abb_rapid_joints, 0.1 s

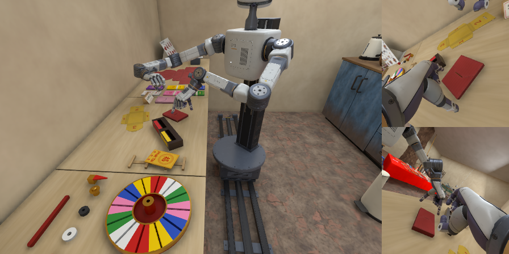R joints 60 47 -57 66 144 -84 -87, 565 -206 140, -7 64 -77, -8 76 64, 18, tips 17 24 106, 17 70 108, 6 44 74, -10 40 66, -21 39 59. L joints 63 16 -76 103 29 -83 65, 543 -54 52, 6 -3 -100, -96 26 -6, 72, tips 15 13 123, 15 -106 124, 6 -43 74, -10 -40 66, -22 -39 60. Torso joints 615. Base. Camera 1077 698 525, -52 -66 -54, -77 64 -4
T_ROB_R: MoveAbsJ [60.0,47.0,-56.5,66.2,144.4,-83.7,-87.0], vmax, fine, tool0;
T_ROB_R: g_MoveTo 18.3;
T_ROB_R: Set_thumb [16.7,23.7,106.1];
T_ROB_R: Set_index [16.7,70.3,108.2];
T_ROB_R: Set_middle [6.4,43.6,74.0];
T_ROB_R: Set_ring [-9.5,40.4,65.9];
T_ROB_R: Set_little [-21.5,39.1,59.3];
T_ROB_L: MoveAbsJ [62.9,16.4,-76.0,103.0,29.0,-82.6,64.9], vmax, fine, tool0;
T_ROB_L: g_MoveTo 71.9;
T_ROB_L: Set_thumb [15.5,12.5,122.6];
T_ROB_L: Set_index [15.5,-105.6,123.8];
T_ROB_L: Set_middle [5.7,-43.3,73.9];
T_ROB_L: Set_ring [-9.9,-40.1,65.8];
T_ROB_L: Set_little [-21.5,-39.3,59.7];
Set_torso [615.4];
Set_base [0.0,0.0,0.0];

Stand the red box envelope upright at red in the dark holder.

T_ROB_R: MoveAbsJ [60.0,47.0,-56.5,66.2,144.4,-83.7,-87.1], vmax, fine, tool0;
T_ROB_R: g_MoveTo 18.1;
T_ROB_R: Set_thumb [16.6,23.6,106.1];
T_ROB_R: Set_index [16.3,70.3,108.1];
T_ROB_R: Set_middle [6.4,43.5,74.8];
T_ROB_R: Set_ring [-9.5,40.3,65.9];
T_ROB_R: Set_little [-21.3,39.0,59.2];
T_ROB_L: MoveAbsJ [63.4,8.2,-75.5,96.0,26.4,-94.7,76.9], vmax, fine, tool0;
T_ROB_L: g_MoveTo 72.0;
T_ROB_L: Set_thumb [15.5,12.6,122.6];
T_ROB_L: Set_index [15.3,-106.3,123.7];
T_ROB_L: Set_middle [5.7,-43.3,74.0];
T_ROB_L: Set_ring [-10.1,-40.6,65.2];
T_ROB_L: Set_little [-21.1,-39.5,59.3];
Set_base [0.1,0.1,0.0];
